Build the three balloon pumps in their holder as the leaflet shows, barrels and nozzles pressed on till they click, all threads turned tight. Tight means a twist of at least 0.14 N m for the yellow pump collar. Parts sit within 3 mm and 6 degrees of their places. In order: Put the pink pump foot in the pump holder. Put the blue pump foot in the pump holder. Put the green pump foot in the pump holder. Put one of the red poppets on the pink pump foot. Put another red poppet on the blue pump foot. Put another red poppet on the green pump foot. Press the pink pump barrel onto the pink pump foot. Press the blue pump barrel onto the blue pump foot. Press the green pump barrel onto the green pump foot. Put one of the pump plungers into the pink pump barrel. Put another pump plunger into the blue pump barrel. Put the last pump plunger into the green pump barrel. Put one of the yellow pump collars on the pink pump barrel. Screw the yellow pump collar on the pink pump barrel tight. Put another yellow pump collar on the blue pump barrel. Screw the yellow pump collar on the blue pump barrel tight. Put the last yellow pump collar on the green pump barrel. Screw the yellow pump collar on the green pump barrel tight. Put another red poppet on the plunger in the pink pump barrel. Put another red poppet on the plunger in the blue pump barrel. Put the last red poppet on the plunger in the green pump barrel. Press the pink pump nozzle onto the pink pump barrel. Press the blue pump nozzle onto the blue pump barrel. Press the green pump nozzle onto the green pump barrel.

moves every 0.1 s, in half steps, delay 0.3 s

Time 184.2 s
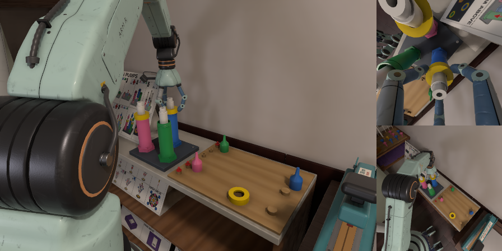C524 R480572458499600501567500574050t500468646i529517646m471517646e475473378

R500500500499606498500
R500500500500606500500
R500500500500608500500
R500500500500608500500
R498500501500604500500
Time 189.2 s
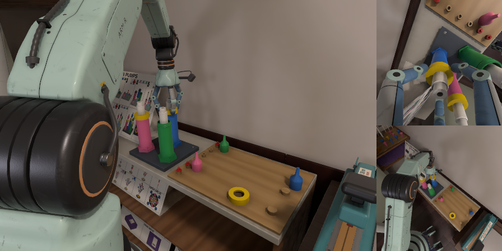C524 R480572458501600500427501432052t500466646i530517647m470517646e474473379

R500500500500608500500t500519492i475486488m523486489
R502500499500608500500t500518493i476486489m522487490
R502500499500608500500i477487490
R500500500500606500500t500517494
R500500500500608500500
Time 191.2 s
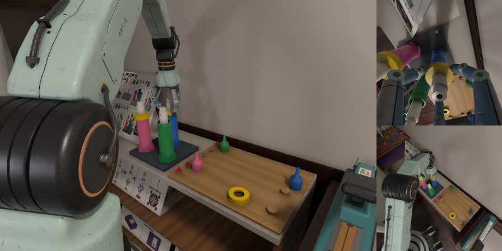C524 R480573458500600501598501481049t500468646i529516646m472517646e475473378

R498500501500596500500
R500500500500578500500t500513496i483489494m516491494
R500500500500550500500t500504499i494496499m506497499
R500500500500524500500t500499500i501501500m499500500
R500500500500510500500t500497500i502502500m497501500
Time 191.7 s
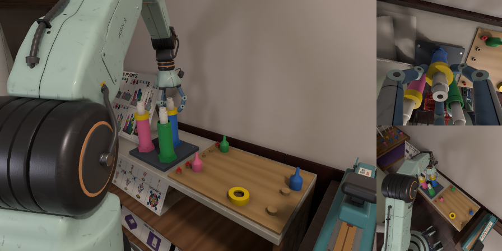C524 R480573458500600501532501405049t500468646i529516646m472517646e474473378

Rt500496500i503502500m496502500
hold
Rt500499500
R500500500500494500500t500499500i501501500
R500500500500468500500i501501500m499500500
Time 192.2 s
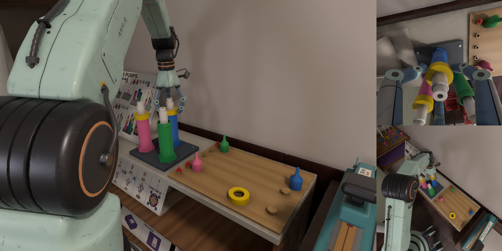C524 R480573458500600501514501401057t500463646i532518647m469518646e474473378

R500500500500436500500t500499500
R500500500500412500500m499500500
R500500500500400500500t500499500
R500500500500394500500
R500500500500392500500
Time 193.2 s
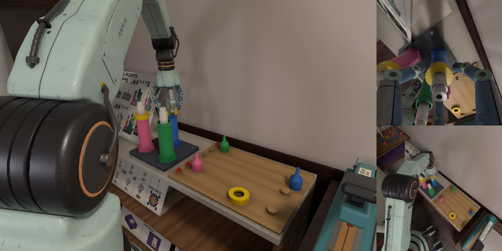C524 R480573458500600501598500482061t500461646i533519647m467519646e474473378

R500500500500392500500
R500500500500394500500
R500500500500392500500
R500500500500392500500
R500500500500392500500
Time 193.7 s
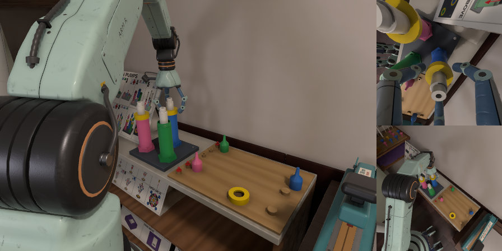C524 R480573458500600501558500581061t500461646i533519647m467519646e475473379

R500500500500394500500
R501500502500394500500
R501500502500394500500
R500500500500392500500
R500498500500392500500
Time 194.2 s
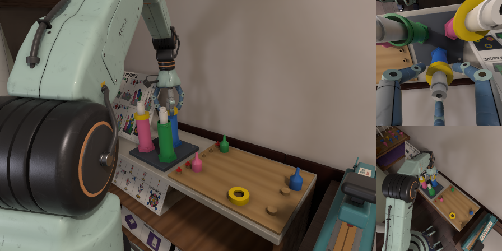C524 R480573458500600500470500595061t500461646i533519647m467519646e475474379

R500498500500392500500
R500500500500392500500
R498500501500394500500
R498500501500394500500
R500500500500394500500
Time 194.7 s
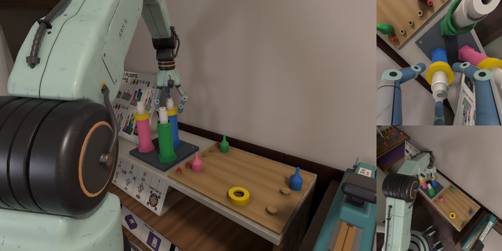C524 R480573458500600500401500514061t500461646i533519647m467519646e475474379

R500500500500404500500
R500500500502422499500t500504500i496498500m504498500
R500500500502450499500
Rt500504500i496498500m504498500
R500502500500524500500t500504500i496498500m504498500
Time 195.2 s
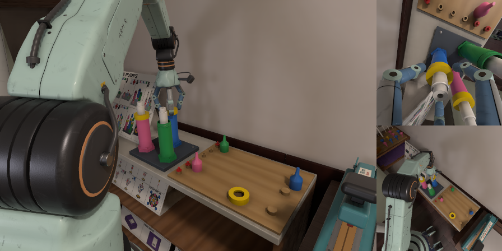C524 R480573458501600500426501432061t500461646i533519647m467519646e474474379

R500502500500562500500t500505499i493496498m507496498
R500502500500586500500t500516495i478488491m521487492
R500502500500602500500t500526489i467481481m532481482
R500500500500608500500i468482483m531481483
R500500500500608500500t500523491i471484485m528483485
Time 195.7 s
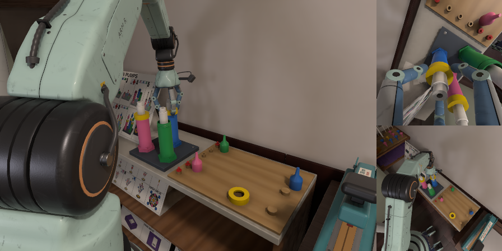C524 R480573458501600501427501432052t500466646i530517647m471518646e474474379

R500500500500608500500t500521492i472485487m526483487
R502500499500606500500t500520492i473486487m525484487
R502500499500606500500t500520493i474486488m525484488
R500500500500606500500
R500500500500608500500i475486488m524484488
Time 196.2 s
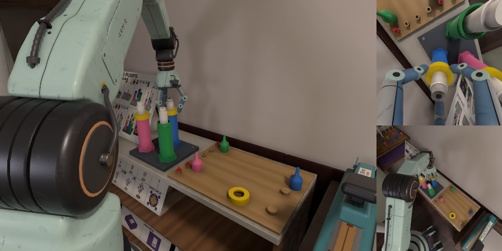C524 R480573458501600500403501526049t500467646i528516646m472517646e474474379

R500500500500608500500
R500500500500608500500
R500500500500606500500
R500500500500606500500
R500500500500606500500
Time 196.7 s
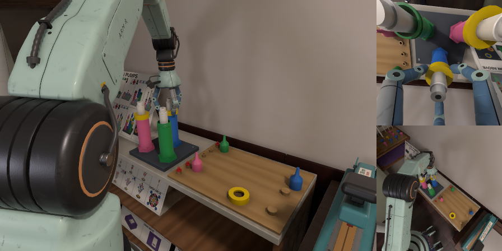C524 R480573458500600500471500596049t500467646i528516646m472516646e475474379

R500500500502608499500
R500500500502608499500
R499500498500608500500t500519493i476486489m524485489
R500500500500608500500
R500502500500608500500
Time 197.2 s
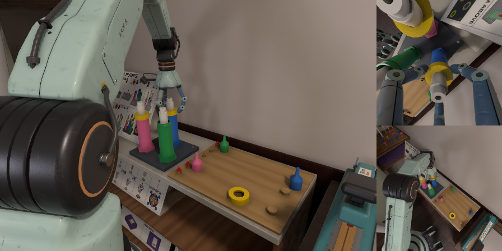C524 R480573458500600501574500567049t500467646i528516646m472516646e475474379

R500502500500608500500
R500504500499608498500
R500506500499606498500
R500506500500606500500
R500506500500606500500
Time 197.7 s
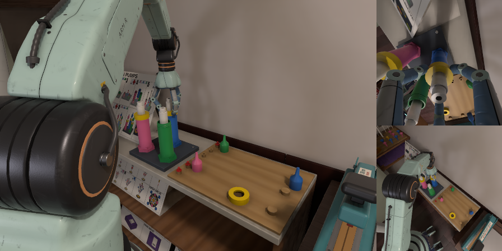C524 R480573458500600501596501471049t500467646i528516646m472516646e475474379

R500504500499596498500i473489489m521482489
R500504500499582498500i472492489m519480489
R501504502500552500500
R501504502500526500500i472494489m518479489
hold
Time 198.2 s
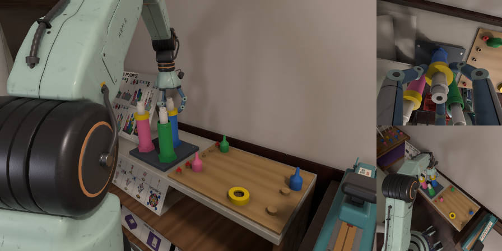C524 R480574458500600501539501408049t500467646i530512646m475519646e474474379

hold
Rm519478489
Rt500515495i479494493m517486492
R500500500t500505498i493498498m506494498
R500498500t500499500i501500500m500501500
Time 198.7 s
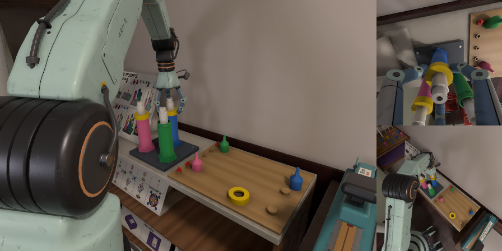C524 R480574458501600501515501401049t500467646i529514646m473518646e474474379

R500498500t500497500i503501500m498501500
Rt500496500i504502500m496502500
hold
hold
R500474500t500499500i501502500m498500500
R500448500t500499500i501503500m497500500
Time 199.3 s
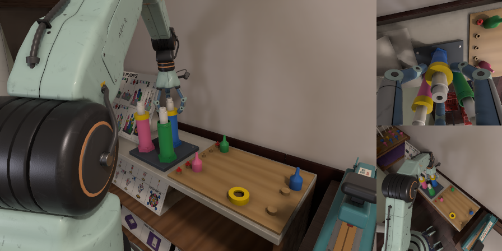C524 R480573458501600501515501401057t500463646i533515646m470520646e474474379

R500428496t500499501i500503501
R506422490500498500500t500499501m498499501
R520444465500492500500i500502501
R537472438498486501500t500499500i500501500
R549498420498482501500
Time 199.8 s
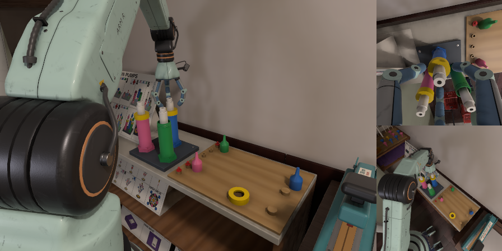C524 R480561457501600501515501401062t500461646i534519646m467521646e474468374

R554514413500480500500
R553524411499480498500
R551530412497480499500
R552534414498480501500
R550534415500480500500
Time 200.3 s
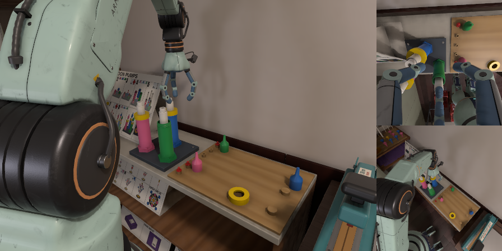C524 R492558438500600502530502405064t500460647i534520647m466520647e479456359

R551534412499480498500
R551534412497480499500
R550536415498480501500
R550538418500480500500
R550538418499482498500
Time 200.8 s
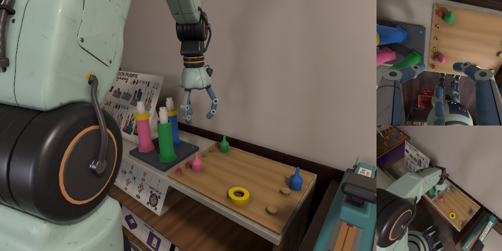C524 R505566416501600502546501411064t500460647i534520647m466520647e483452349

R550542415497482499500
R548546419499482498500
R546552424499482498500
R541560431497484499500
R534564444500486500500
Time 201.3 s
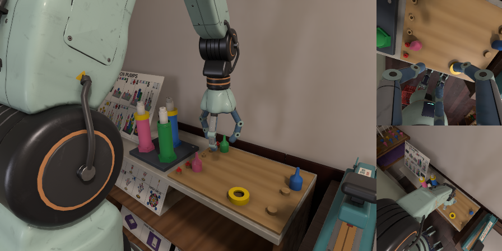C524 R519577393500600501562501421064t500460647i534520647m466520647e489450342

R520558465500492500500
R510544484499496498500
R502530495
R499518498
R500512500
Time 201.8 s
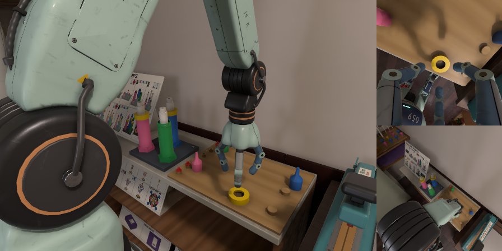C524 R529594376500600501572501430064t500460647i534520647m466520647e501456344

R500508500
hold
hold
hold
hold
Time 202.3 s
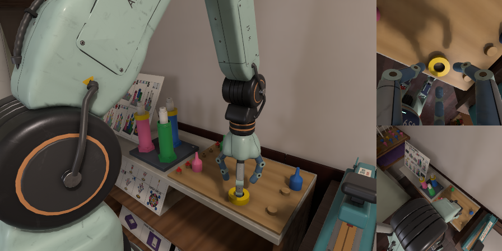C524 R529598376500600500572500431064t500460647i534520647m466520647e502458346

hold
R501524502
R501548502
R501546502
R500528500
R499514498
Rt500505500i496497500m505497500
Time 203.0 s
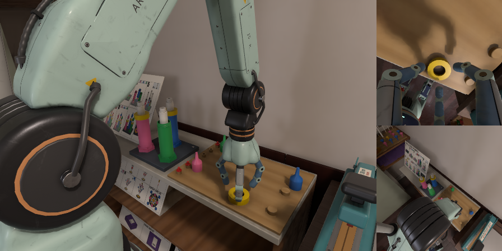C524 R529603376500600500572500431064t500460647i534520647m466520647e505462349

R500502500
Rt500505500i495498500m505497500
Rt500505500i495498500m504498500
Rt500508498i490495497m511494497
Rt500518493i477487490m524486489
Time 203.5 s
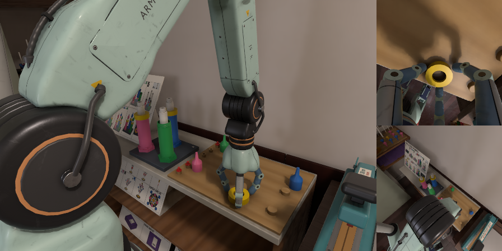C524 R529608376500600501572500431055t500464647i531518647m470518647e507464351

Rt500525490i470482484m531481483
R500498500t500520492i475485488m526484486
R498480501t500518493i477487489m524485488
R494458505500496500500t500517494i478488491m523486490
R484442517500482500500i479488491m522486490
R472438528500470500500
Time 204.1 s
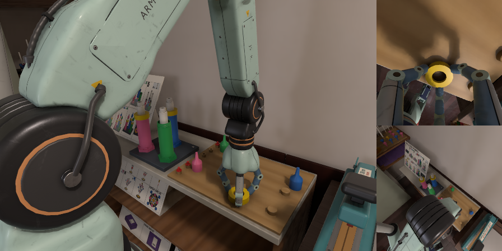C524 R529607376500600500572500431049t500467646i528516646m472517646e506463350

R467444535500464500500
R465452536498462501500
R465456536498462501500
R466458538501462502500
R466460538501462502500
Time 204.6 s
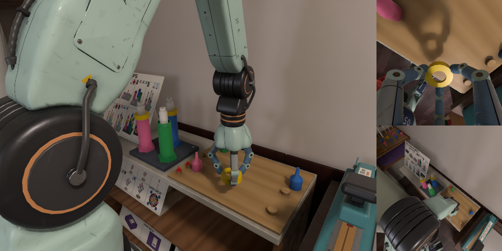C524 R524593382501600501584500446049t500467646i528516646m472517646e497455346

R465460536500462500500
R465462536500462500500
R465464536501462502500
R467466535499462503500
R465466536498462501500
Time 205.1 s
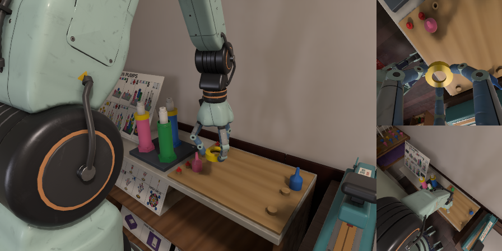C524 R514581392501600500598499480049t500467646i528516646m472517646e488451344

R465466536500462500500
R465466536501462502500
R467466535501462502500
R468468537501462502500
R465468536500462500500i479489491m521485490
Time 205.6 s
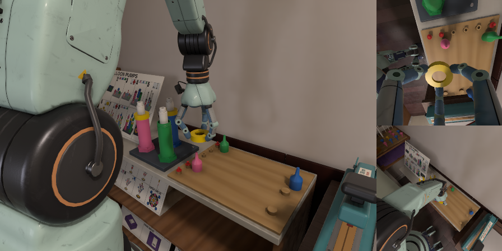C524 R504572402501600500598499517049t500467646i528516646m472517646e482448343

R465468536500464500500
R465468536501464502500
R465472536501462502500
R465472536500462500500
R467474535500462500500
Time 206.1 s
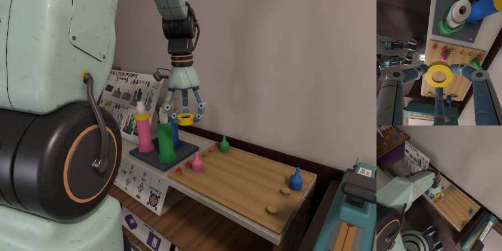C524 R494561413501600501584499554049t500467646i528516646m472516646e478448344

R467476535500462500500
R465478536500462500500
R465482536501462502500
R467490535501464502500
R473504530500472500500
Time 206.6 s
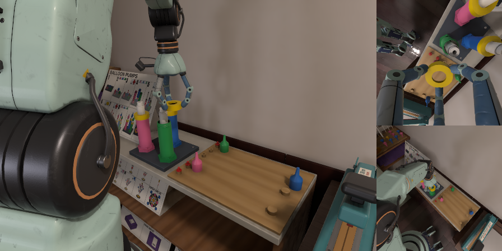C524 R485555422501600501562499579049t500467646i528516646m472516646e475448347

R482516521500480500500
R489520510500488500500
R497518504
R500514500501500502500
R500510500
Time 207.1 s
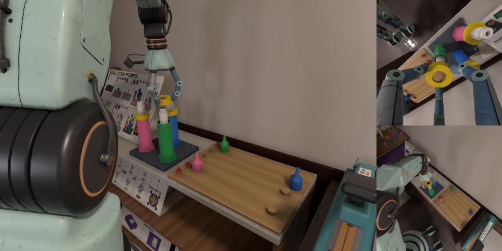C524 R477554430500600500535499594049t500467646i528516646m472516646e473452353

R500504500
hold
hold
hold
Ri480487491
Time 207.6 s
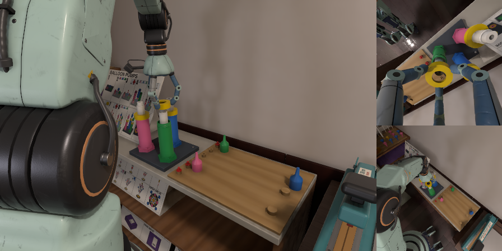C524 R476557431500600501534499594049t500467646i528516646m472516646e473452354

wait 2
R500506500499500498500
R502514499497500499500
R500520500
R500522500
R500520500
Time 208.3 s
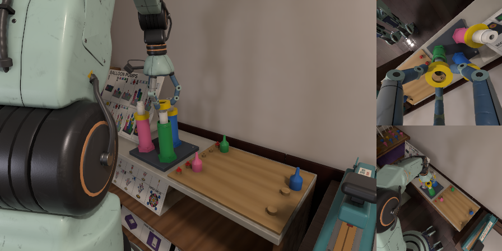C524 R476557431500600501534499594049t500467646i528516646m472516646e473452355

R500520500
R500520500
R500522500
R500524500
R498524501
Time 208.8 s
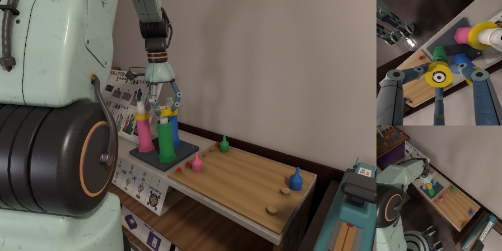C524 R477563431500600500534500594049t500467646i528516646m472516646e473454357

R498518501
R500514500
R500510500
R500508500500502500500
R500506500500516500500
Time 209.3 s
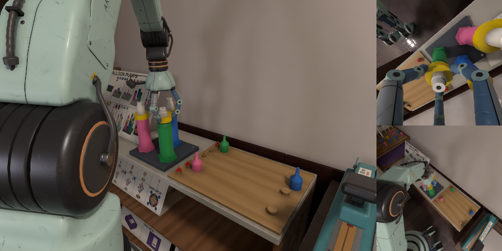C524 R476569431500600500534500594049t500467646i528516646m472516646e473456361

R500502500500536500500
R500500500500558500500
R500500500500574500500
R500502500500590500500
R502502499500602500500i478489491m522485489
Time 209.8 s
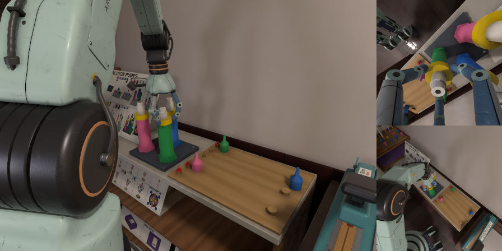C524 R476571431500600500552500586049t500467646i528515646m472516646e474457361

R502500499500606500500
R500500500500606500500
R500502500500608500500
R500502500500608500500
R500500500499608498500
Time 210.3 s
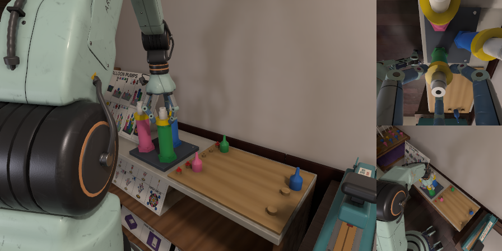C524 R477571431499600500599501511049t500467646i528516646m472516646e474457361

R500500500499606498500
R500502500500596500500
R499502498500584500500
R499500498500564500500
R500500500500548500500t500514496i484491494m517488493
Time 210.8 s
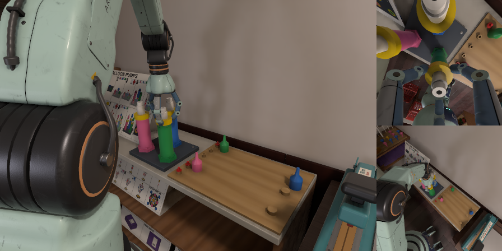C524 R476571431500600501570501428049t500467646i528516646m472516646e474456361

R500502500500532500500t500505499i494497499m506496499
R500502500500518500500t500499500i501501500m499500500
Rt500497500i503502500m498502500
Rt500496500i503502500m497502500
hold
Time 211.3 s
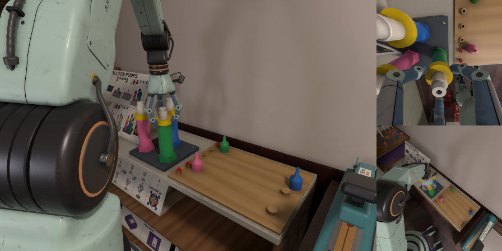C524 R476571431500600501519501402051t500466646i529516646m471517647e474456360

Rt500499500
R500498500500494500500i502501500m498501500
R500498500500458500500t500499500m498501500
R500498500500420500500
R500500500500400500500i501501500
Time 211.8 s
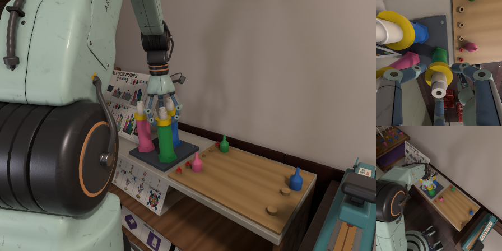C524 R476571431500600501517501402058t500462646i532518646m468518647e474456361

R501500502500394500500
R501500502500392500500
R500500500500394500500
R500500500500394500500
R500500500500392500500
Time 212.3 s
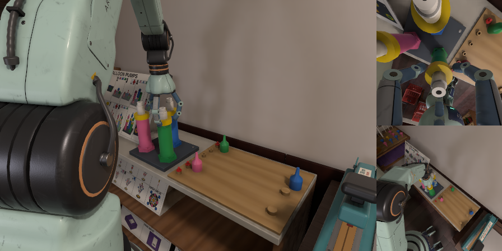C524 R476571431499600501578501438061t500461646i533519646m467519647e474456361

R500500500500394500500
R500500500500394500500
R500500500498392501500
R500500500498392501500
R499500503500394500500
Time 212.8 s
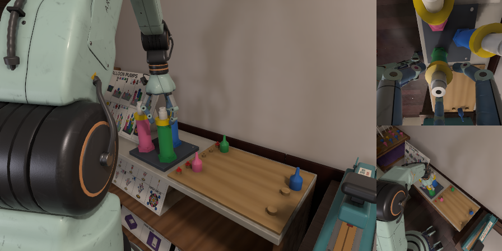C524 R477571431500600500594500534061t500461646i533519646m467519647e474457361

R498500501500392500500
R500500500500392500500
R500500500500392500500
R500500500500394500500
R500500500500394500500
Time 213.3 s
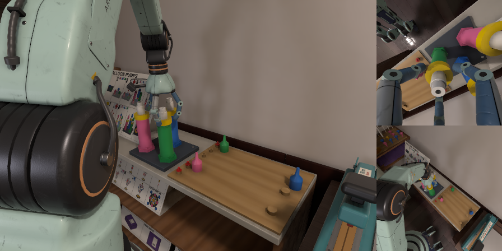C524 R476571431501600500520500598061t500461646i533519646m467519647e473457361

R500500500500394500500
R500500500500392500500
R500500500500392500500
R499500498499392498500
R499500498499392498500
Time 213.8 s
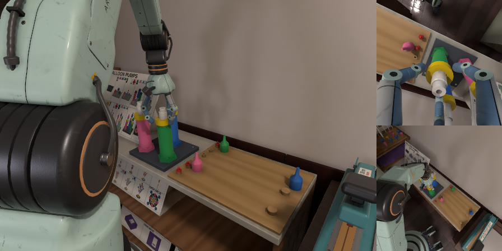C524 R476571431501600501427500568061t500461646i533519646m467519647e473456361

R500500500500394500500
R500500500500392500500
R502500499500392500500
R500500500500396500500
R500500500500406500500t500504500i496498500m504497500
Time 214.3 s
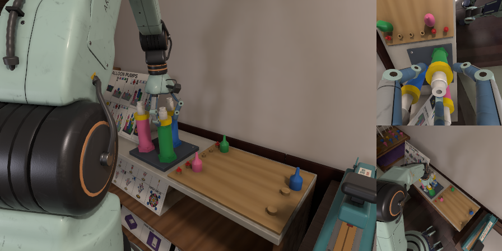C524 R476571431501600501404501473061t500461646i533519646m467519647e473456360

R500500500500436500500
R500500500500478500500t500504500m504497500
R500500500500532500500t500504500i497498500m504498500
R500502500500578500500t500505499i493496499m508496498
R500502500500600500500t500517495i479488492m521488491
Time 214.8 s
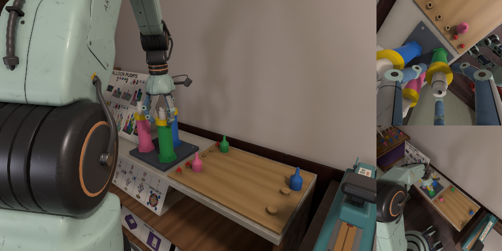C524 R476571431500600502459502409056t500464646i531518646m469518647e474456360

R500502500500606500500t500526489i467481483m532481482
R500500500500608500500i469483484m530482484
R500500500500608500500t500522491i473484486m526484486
R500500500500608500500t500519492i475485488m524485488
R500500500500608500500t500518493i477486489m522486489
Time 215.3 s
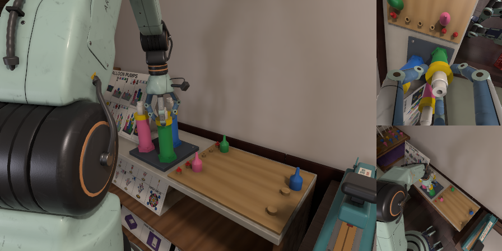C524 R476571431501600501407501463049t500467646i529517646m473516646e473456361

R501500502500608500500t500517494i477487490m522487490
R501500502500608500500
R500500500500606500500
R500500500500608500500
R500500500500608500500
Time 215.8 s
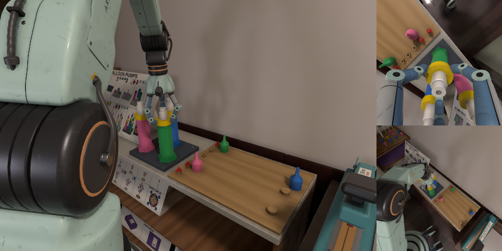C524 R476571431501600500420501561049t500467646i529517646m473516646e473457361

R500500500500608500500
R500500500500608500500
R500500500499606498500
R502500499499606498500
R502500499502606499500
